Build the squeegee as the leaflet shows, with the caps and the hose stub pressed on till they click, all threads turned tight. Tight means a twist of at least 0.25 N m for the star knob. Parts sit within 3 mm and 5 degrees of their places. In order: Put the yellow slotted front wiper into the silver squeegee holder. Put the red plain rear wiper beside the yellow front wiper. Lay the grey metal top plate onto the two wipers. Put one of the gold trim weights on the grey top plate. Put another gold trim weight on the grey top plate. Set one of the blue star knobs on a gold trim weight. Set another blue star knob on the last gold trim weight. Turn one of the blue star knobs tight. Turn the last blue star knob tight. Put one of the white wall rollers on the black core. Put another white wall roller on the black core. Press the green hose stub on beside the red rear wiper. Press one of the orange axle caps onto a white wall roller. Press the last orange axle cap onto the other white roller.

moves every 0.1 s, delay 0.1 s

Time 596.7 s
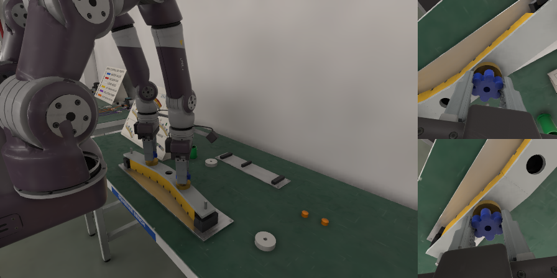C521 R481591402500600500525500597039e466469380 L449592439500600500526500597039e424470427

R500500501501561500500 L500501499499560500500
R500500501500561500500 L500501499499561500500
R500500501500560500500 L500501499499561500500
R500500500501560500500 L500501499499561500500
R500500500501561500500 L500501499499561500500
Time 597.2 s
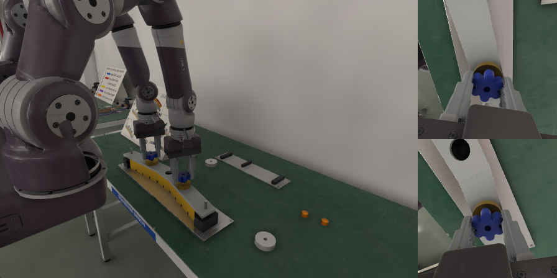C521 R481591402500600500594500533039e466469380 L449592439500600500595500533039e424470427

R500500500500561500500 L500501499499561500500
R500500500500560500500 L500501499499561500500
R499500500501560500500 L500501499499560500500
R499500500501560500500 L500501499499560500500
R499500500500560500500 L500501499499561500500
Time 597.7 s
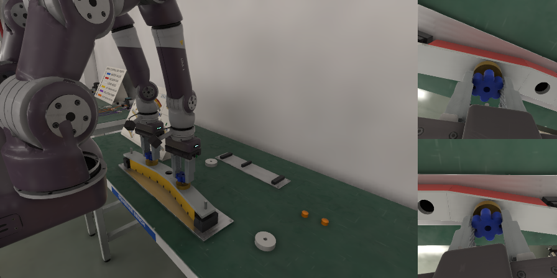C521 R481591402500600500564500423039e466469380 L449592439500600500565500424039e423470427

R499500500500560500500 L500501499500561500500
R499500500501560500500 L500501499500561500500
R499500500501560500500 L500501499499561500500
R499500500501561500500 L500501499499561500500
R499500500501561500500 L500501499499561500500
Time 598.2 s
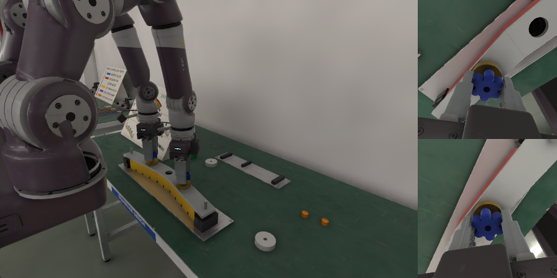C521 R481591402500600500462500408039e466470380 L449592439500600500461500408039e423470427

R499500500501560500500 L500501499499560500500
R499500501501560500500 L500501499499561500500
R499500501501560500500 L500501499499561500500
R499500501501560500500 L500501499499561500500
R499500501501556500500 L500501499499557500500
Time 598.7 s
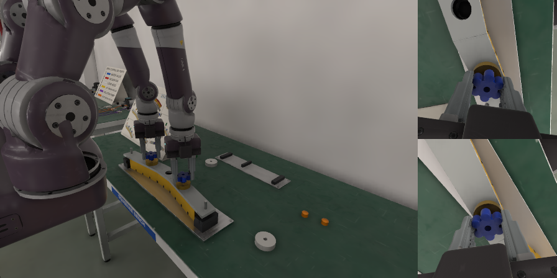C521 R481591402500600500402500481039e466470380 L449592438500600500402500481039e423470426

R499500501501536500500 L500501499499536500500
L500501499500514500500
hold
hold
R499500501501500500517 L500501499499500500517
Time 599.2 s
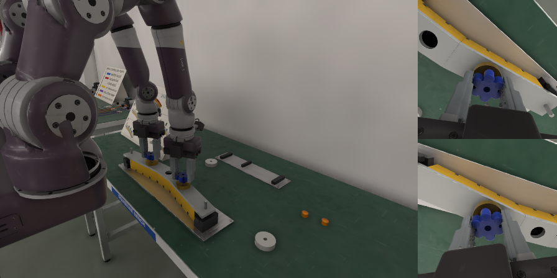C521 R481591402500600500406500534039e466470380 L449592438500600501406500534039e423470426

hold
hold
hold
R499499499500495500500 L499499499500496500500
R499499499500475500500 L499499500501476500500
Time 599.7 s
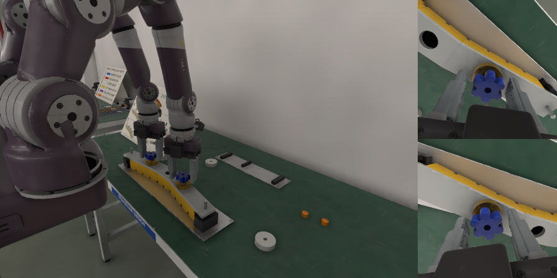C521 R481592403500600501406500533056e466470380 L449592438500600500406500533056e423471427

R500499500500454500500 L500499501501454500500
R500499500500442500500 L500499500500442500500
R500500499500440500500 L499500499500440501500
R499500499500440500500 L499500499500440501500
R499499499500441500500 L500499500500440500500
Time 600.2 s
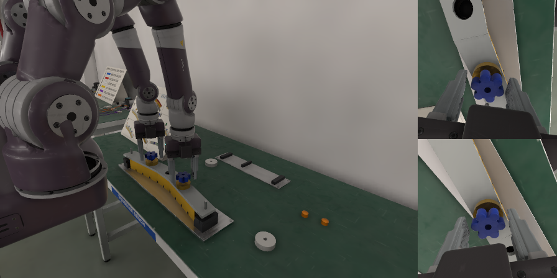C521 R481592403500600500414500449056e466470380 L449592439500600500414500449056e424471427

R499499500500440500500 L499499500500440500500
R499499500501440500500 L499499499500440500500
R499500499501439500500 L499500499500440501500
R500500499500439499500 L500499499500440501500
R500499499500440499500 L500499499501440500500
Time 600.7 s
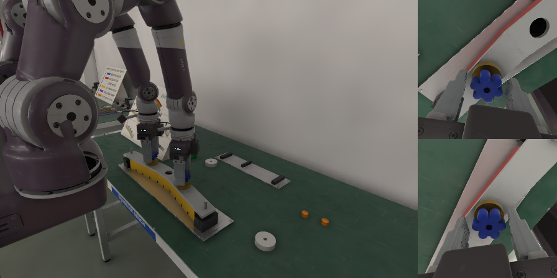C521 R481592403500600501506501400056e466470380 L449592439500600500505500400056e424471427

R499499500500440500500 L499499500501440500500
R499499499500441500500 L499500500500440500500
R499499499500440500500 L499500499500439500500
R500499500500439499500 L499499499500440500500
R500500500500440499500 L499499499500440500500
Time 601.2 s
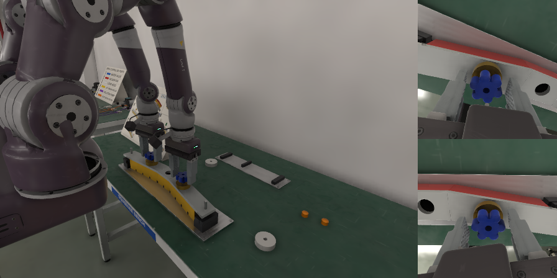C521 R481591403500600501591501459056e466470379 L449592439500600500591500459056e424471427

R499500499500440500500 L499499500500440500500
R499499499500440500500 L500500500500440500500
R500499500500439499500 L500499499500440500500
R500499500500439499500 L499499499500440501500
R499499499500440500500 L499499499501440501500
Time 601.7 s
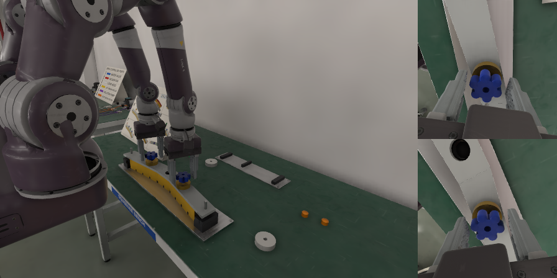C521 R481592403500600500578500562056e466470379 L449592439500600500579500561056e424471427

R499499499500440500500 L499500499501439500500
R499499499500441500500 L499500499501440500500
R499499499500444500500 L499499500500444500500
R499500499501464500500e502499503 L500499500500465500500e499500501
R500500500 L500499500500486500500
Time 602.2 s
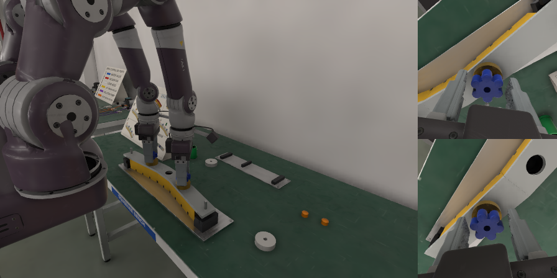C521 R481591403500600500487500599056e466470380 L449592439500600500488500599056e424471427

R500499500
hold
R499499499500500499500 L499499499
hold
R499500499500500500460 L499499499500500500460
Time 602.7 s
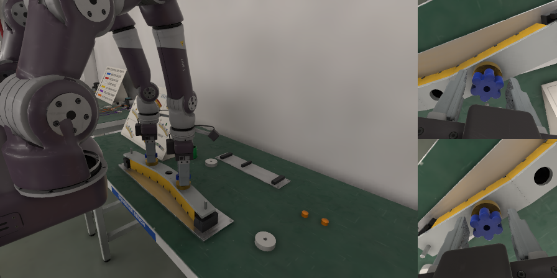C521 R481591403500600501482499598056e466470380 L449592439500600500482500598056e424471427

R499499499500500500460 L500499499500500500460
R500499500500500500461 L500499500500500500460
L500500499500500500490
R499499500500513500500 L500500499500513499490
R499499500500536500500 L500500499500537499490
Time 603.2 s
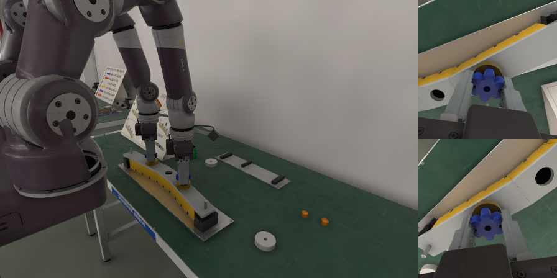C521 R481592402500600500483500599039e467470380 L449592439500600499484500599039e424471427

R500499500500554500500 L500500499500554500500
R500499500500560500500 L500500500500560499500
R500499500500561501500 L500500500500560499500
R499499500500560501500 L500500500500560499500
R499499500500560501500 L500500500499560499500
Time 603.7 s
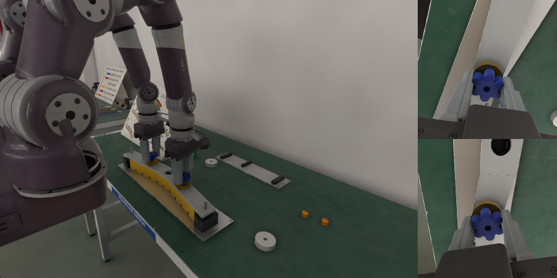C521 R481592402500600500572499569039e466470380 L449592439499600500572500569039e424471427

R499499500500560501500 L500500500499561499500
R499499500500560501500 L500500500499560499500
R499499500500561500500 L500500500499560499500
R499499500501561500500 L500500500499560499500
R499499500501560501500 L500500500499560499500
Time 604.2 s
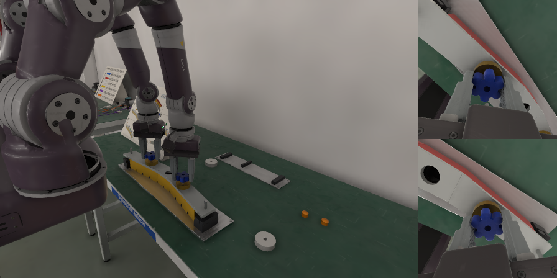C521 R481592402501600500595499468039e466470380 L449592439500600501595500467039e424471426

R499499500501560501500 L501500500499560500500
R499499500501560500500 L501500500499560500500
R499499500501560500500 L501500500499560500500
R499500500501560500500 L501500499499560500500
R499500500501561500500 L501500499499561500500
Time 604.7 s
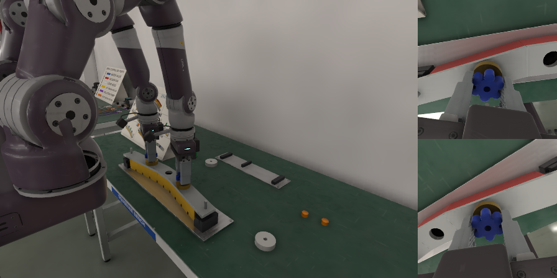C521 R481592402500600500515500401039e467470381 L449592439500600501515501401039e423471427

R499500500501560500500 L501500499499560500500
R499499500501560500500 L501500499499560500500
R499499500501561500500 L501500499499561500500
R499500500501560500500 L501500499499560500500
R499500500501560500500 L501500499499560500500
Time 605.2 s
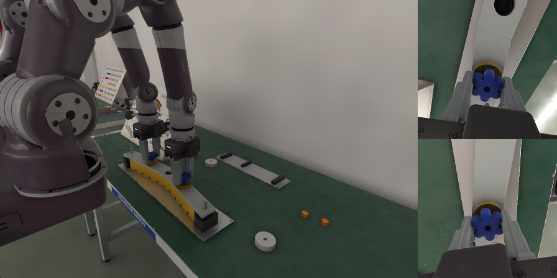C521 R481592402500600500419500441039e467470380 L449592439500600501419501441039e423471427

R499500500501561500500 L501500498499561500500
R499500500501561500500 L500500498499561500500
R499499500501548500500 L500500498499547500500
R499499500501524500500 L500500498499524501500
hold
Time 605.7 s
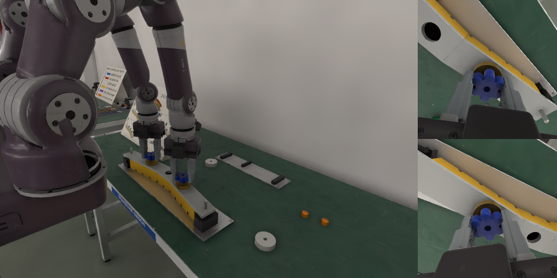C521 R481592402500600500405500532039e467470380 L449592439501600500405501532039e423471427

hold
R499499500500500500517 L500500498500500501517
hold
hold
L499499500499499500500
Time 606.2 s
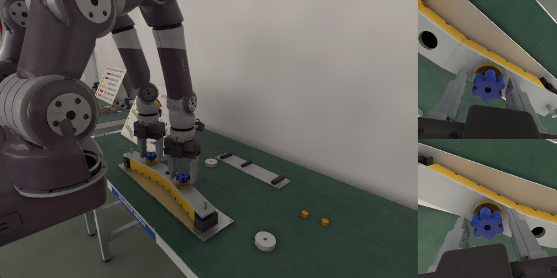C521 R481592403500600500406500534056e467470381 L449593438500600501406500535056e424471426

R499500500501496500500 L499499500499495500500
R500500500501476499500 L499499500500475500500
R500499499500454499500 L499499499501454500500
R499499499500442500500 L499499499500443500500
R499499499500440500500 L499499499500440500500
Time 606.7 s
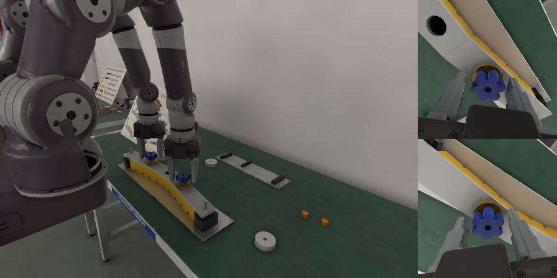C521 R481592403500600500400500490056e467470380 L449593439500600500400500491056e423471427

R499499500500440500500 L499500500500439501500
R499499500500440500500 L499500499500440501500
R500500499500439500500 L500499499500440500500
R500500499500439500500 L500499499501440500500
R499499499500440500500 L499499499501440501500
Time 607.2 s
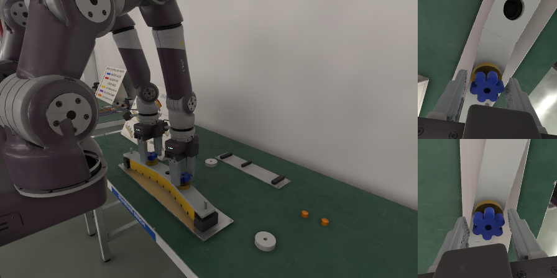C521 R481592403500600500463500407056e467470380 L449593439500600500462500407056e424471427

R499499500500440500500 L499499499500440500500
R499499500500441500500 L500499500500440500500
R499499499500440500500 L499500500500440500500
R500499499501440500500 L499500500500440500500
R500500499500440500500 L499499499500440500500
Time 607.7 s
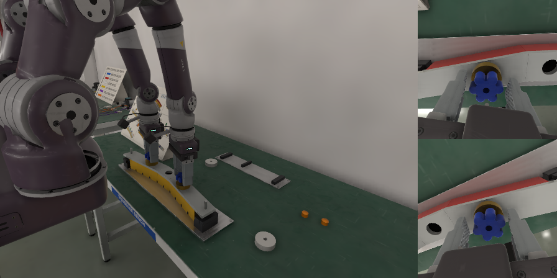C521 R481592403500600500565500424056e467470380 L449593439500600500565500424056e424471427

R499500499500440499500 L500499499500440500500
R499499500500439499500 L500499499500439500500
R499499500500440500500 L499499500500440500500
R499499500500440500500 L499499500500440501500
R500499499500440500500 L499499499500440501500
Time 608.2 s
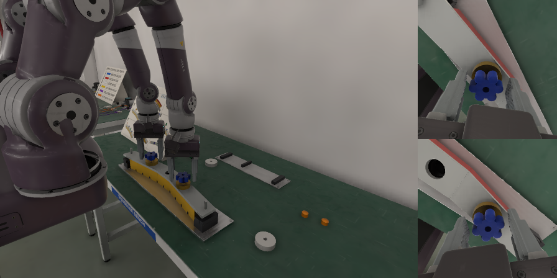C521 R481592403500600500597500523056e466470380 L449593439500600500597500523056e424471427

R500499499500440499500 L500500499501440500500
R500500499501440499500 L499500499501440500500
R499500499501440500500 L499499499501440500500
R499499500500440500500 L499499499500440500500
R499499500500444499500 L500499499500444500500
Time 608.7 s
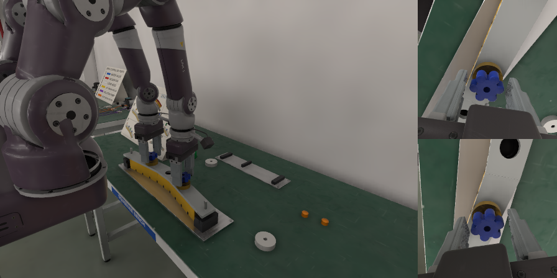C521 R481592402500600501525499597056e467470380 L449593439500600500525500597056e424471427

R499499500500464499500 L499500500500464500500
R499499499500486500500
L499499499500498500500
R500499499
R500499499500500500460 L500499499500500500460
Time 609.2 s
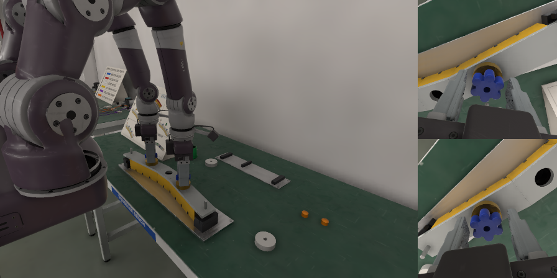C521 R481592403500600500482500598056e466470380 L449593439500600500482500598056e424471427

R500499499500500500460 L499499500500500500460
R499499500500500500461 L499499500500500500460
L500499500500501500490
R499499501500504500500 L500499500500504500490
R499499501500525500500 L499499500500524500490
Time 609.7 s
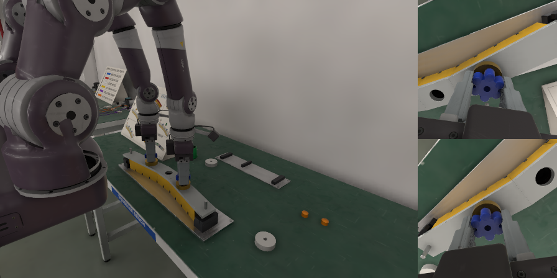C521 R481592402500600500482500598039e466470380 L449593439500600499483501599039e424471427

R500499501500547500500 L499499499500546500500
R500500500500558500500 L499500499500558500500
R499500500500561500500 L499500499500561499500
R499500500500560500500 L500500500500560499500
R499500500500560500500 L500500500500560499500
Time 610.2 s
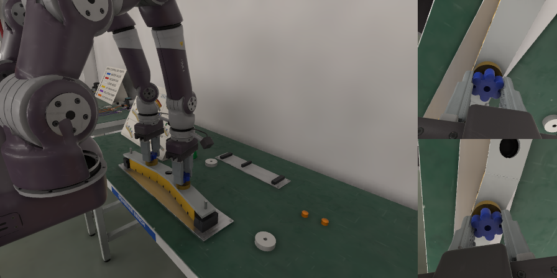C521 R481592402500600500564500576039e466470380 L449593438500600500565500576039e424471427

R499500500500560500500 L500500500500560499500
R500500500500561500500 L500500500499560499500
R500500500500560501500 L500500500499560499500
R500500500500561501500 L500500500499560499500
R499500500500560500500 L501500500499560499500
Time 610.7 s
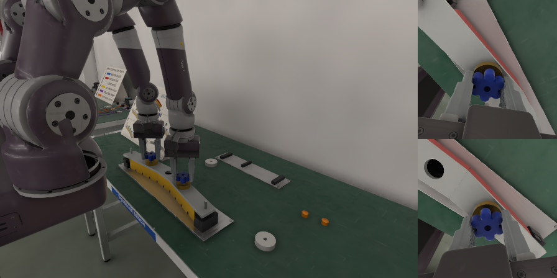C521 R481592402500600500598500478039e466470380 L449593438500600500597500478039e424471427

R499500500500560500500 L501500500499560499500
R500500500501560501500 L501500500499560499500
R500500500501560500500 L501500500499560499500
R500500500501561500500 L502500500499561499500
R500500500501560501500 L502500500499560499500
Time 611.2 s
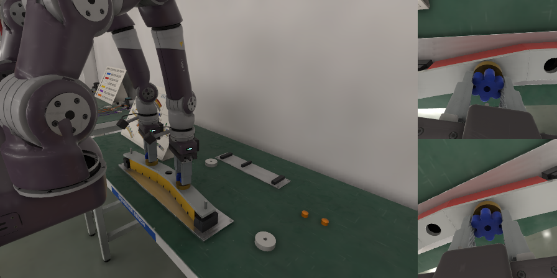C521 R481592402500600500536500407039e466470380 L449593439500600500536500407039e424471427

R500500500501560500500 L502500499499560500500
R500500500501560500500 L502500499499560499500
R500500500501561500500 L502500499499561499500
R499500500501560500500 L501500498499560500500
R499500500501561500500 L501500498499560500500
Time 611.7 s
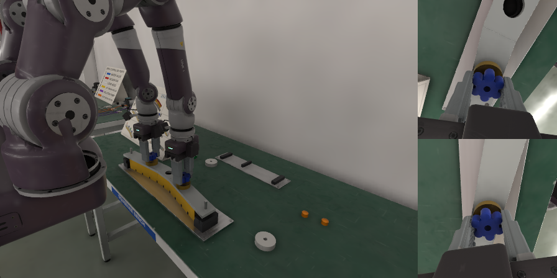C521 R481592402500600500426500433039e467470380 L449593439500600501426501433039e424471427

R499500500501560500500 L501500498499560500500
R500500500501560500500 L501500498499560500500
R499500500501557500500 L501500498499556500500
R499500500501536500500 L500500498499536501500
R499500500501514500500
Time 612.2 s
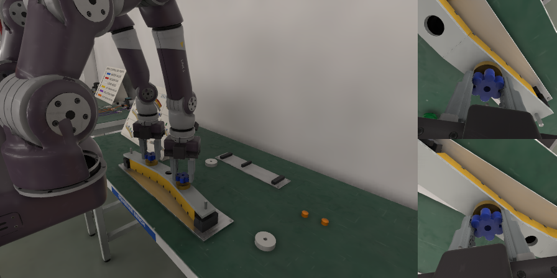C521 R481592402500600500404500529039e467470380 L449593439501600501404501529039e424471427

L500500498499502501500
hold
hold
R499500500501499500517 L500500498499500501517
hold
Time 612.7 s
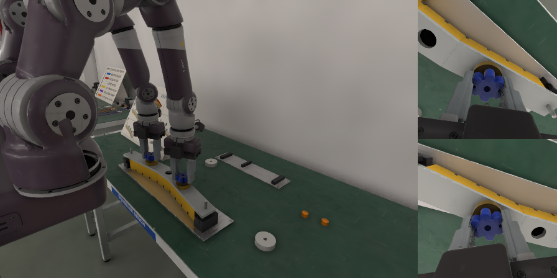C521 R481592402500600500406500534040e467470380 L449593439501600501406500534039e424471427

hold
hold
R499499499500496500500 L499499499500495500500
R499499499500476500500 L499499499500475500500
R500499500500454500500 L499499499500454500500
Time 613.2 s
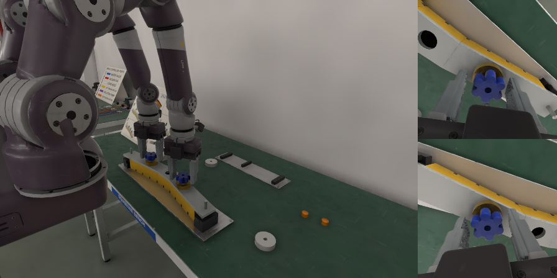C521 R481592403500600500404500528056e467470380 L449593439500600500404500529056e424471427

R500499500500442499500 L499499500500442500500
R499499499500439499500 L499499500500440500500
R499499499500440500500 L499499499500440501500
R499499499500440500500 L499499499500440501500
R500500500500440500500 L500500499501440501500
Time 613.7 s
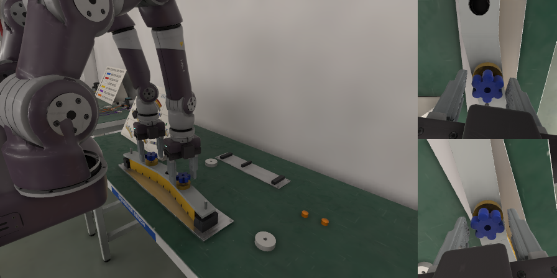C521 R481592403500600500427500432056e466470380 L449593439500600500427500432056e424471427

R500500500500440500500 L500500500501440500500
R500499500500440500500 L500499500500440500500
R499499499500440500500 L499499499500439500500
R499499499500440500500 L499499499500439500500
R499499499500440500500 L499499499500440500500
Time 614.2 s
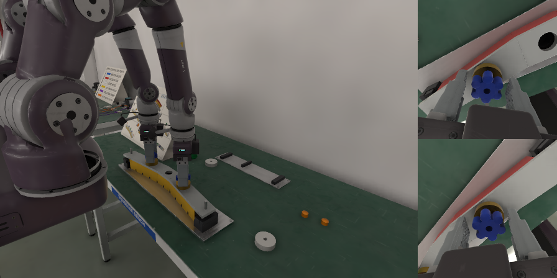C521 R481592403500600500527500404056e466470380 L449593439500600500527500404056e424471427

R499499499500440500500 L499499500500441500500
R499500499500440500500 L499500499500441501500
R500500500500440500500 L499500499500440501500
R500499500500440499500 L500499499501440500500
R499499499500440499500 L500499500501439500500
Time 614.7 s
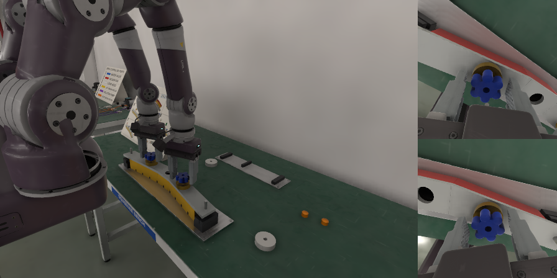C521 R481592403500600500598500479056e466470380 L449593439500600500598500479056e424471427

R499499499500440500500 L499499499500440500500
R499499499500440500500 L499499500500440500500
R499499499500440500500 L499499500501440500500
R499500499500440500500 L500499499501440500500
R500499500501440500500 L500499499500440500500
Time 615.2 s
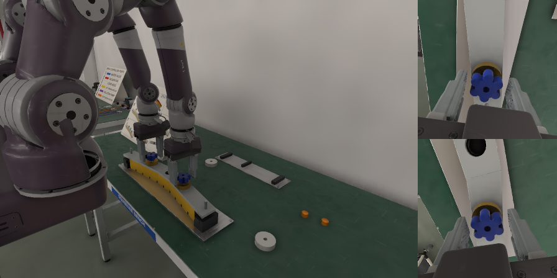C521 R481592403500600500564500577056e466470380 L449593439500600500564500577056e424471427

R500499499501439499500 L499500499500439500500
R499499499500443499500 L499500500500444500500
R499500500500464500500 L499499499501464500500
R499499500500487500500
L500499499500498500500
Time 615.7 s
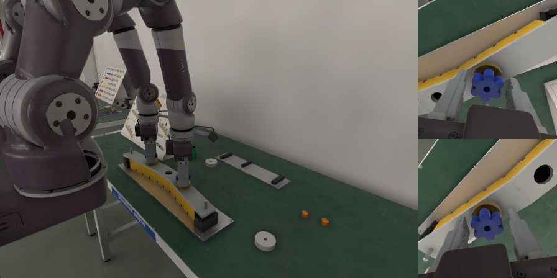C521 R481592403500600500483500598056e466470380 L449593439500600500483500598056e424471427

hold
hold
R500500500500500500460 L499500500500500500460
R500500500500500500460 L499500500500500500460
R500499499500500500460 L499499499500500500460
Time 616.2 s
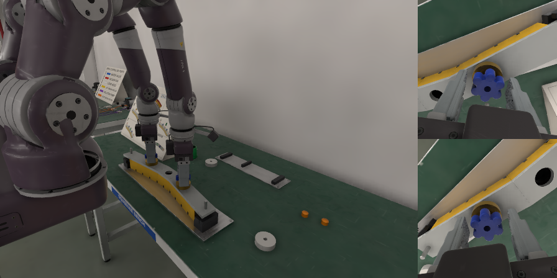C521 R481592402500600500482500598040e466470380 L449593439500600500482500598039e424471427

R499499500501500500490 L499499499500501500490
R499499500501504500490 L499499499500504500490
R499499500501524500490 L499499499500524500490
R499499500501547500500 L499499499500546500500
R499499500500558500500 L499499499500558500500
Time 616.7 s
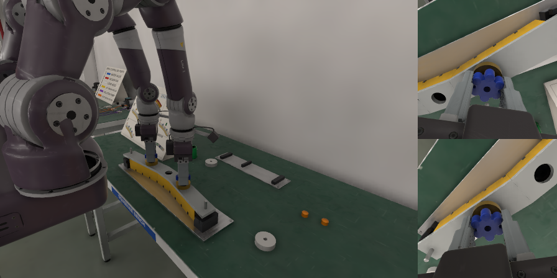C521 R481592402500600500505500600039e466470380 L449593439500600500505500600039e424471427

R499499500500560500500 L499499499500560499500
R499499500500560500500 L500499500500560499500
R499499500500560500500 L500499500499560499500
R499499500500560500500 L500499500499560499500
R499499500500560500500 L500499500499560499500
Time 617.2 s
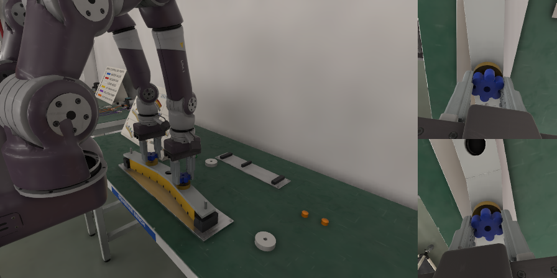C521 R481592402500600500591500542039e466470380 L449593438500600500591500542039e424471427

R499499500500560500500 L500499500499561499500
R499499500500560500500 L500499500499560500500
R499499500500560500500 L501499500499560500500
R499499500500560500500 L501499500499560499500
R499499500500560500500 L501499500499560499500
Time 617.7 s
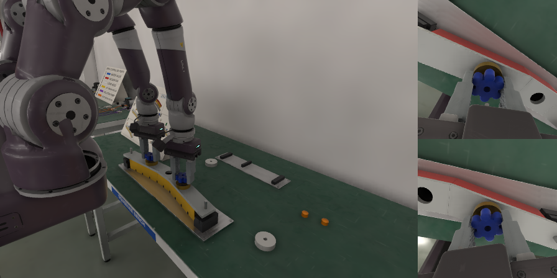C521 R481592402500600500579500439039e467470380 L449593438500600500579500438039e424471427

R499499500501560500500 L501499500499560499500
R499499500501561500500 L501499500499560499500
R499499500501561500500 L501499499499560499500
R499499500501560500500 L501499499499560499500
R499499500501560500500 L501499499499560500500
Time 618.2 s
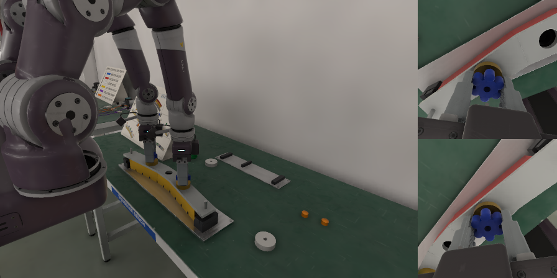C521 R481592402500600500482500402039e467470380 L449593439500600500482500402039e424471427

R499499500501560500500 L501499499499560500500
R499499500501560500500 L501499498499560500500
R499499500501560500500 L501500498499560500500
R499499500501560500500 L501500498499560500500
R499499500501561500500 L501499498499560500500
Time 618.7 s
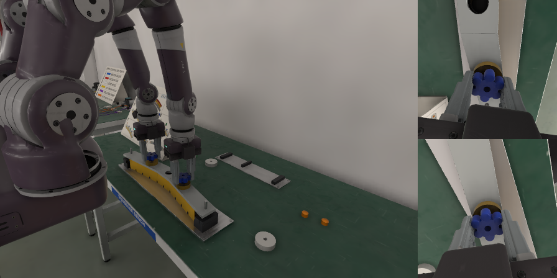C521 R481592402500600500405500469039e467471380 L449593439500600501405500470039e424471427

R499499500501557500500 L500499498499556500500
R499499501501536500500 L500499498499536500500
R499499501501514500500
L500499498499503501500
hold
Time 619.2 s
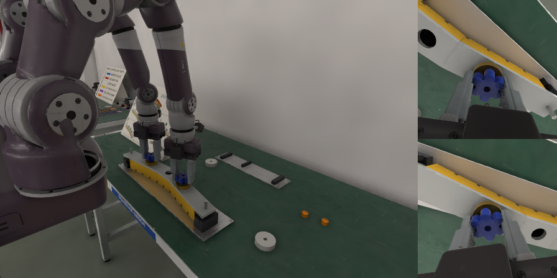C521 R481592402500600500406500534039e467470380 L449593439501600501406501534039e424471427

R499499500501500500500
R499499500501500500517 L500499498499499501517
hold
hold
hold
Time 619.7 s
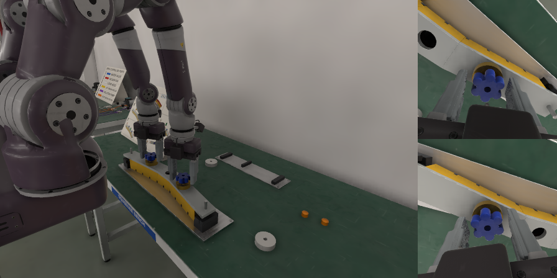C521 R481592403500600500406500534056e467470380 L449593439500600500406500535056e424472427

R499499500500496500500 L499500500500495500500
R499499500500476500500 L499500500500475500500
R500499500500454500500 L499499499500454500500
R500499499500442500500 L499499499501442500500
R499500499501439500500 L499499499501440500500
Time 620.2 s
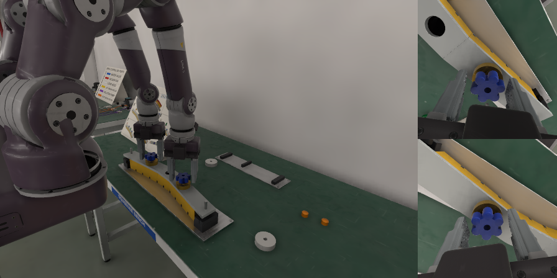C521 R481592403500600500400500491056e467470380 L449593439500600500400500491056e424472427

R499500499501439500500 L499499499500439501500
R499499499500440500500 L499499500500439501500
R500499499500440499500 L500499500500440500500
R500499500500439499500 L500500499500440500500
R499499499500440500500 L499500499500440500500
